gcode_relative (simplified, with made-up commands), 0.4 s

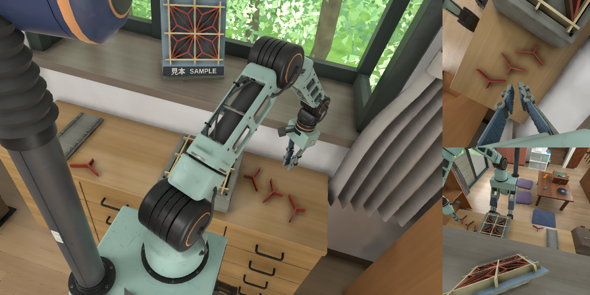R 549 -247 152, 0 1 -100, 69 72 1, 14. Base. Camera -272 -111 934, 71 11 -69, 26 -96 12

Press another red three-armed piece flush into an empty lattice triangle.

G91 G1 X3.1 Y10.9 Z-2.3 A0.0 B0.0 C2.5 S18.0
M100 (base) 0.0 -0.3 0.0
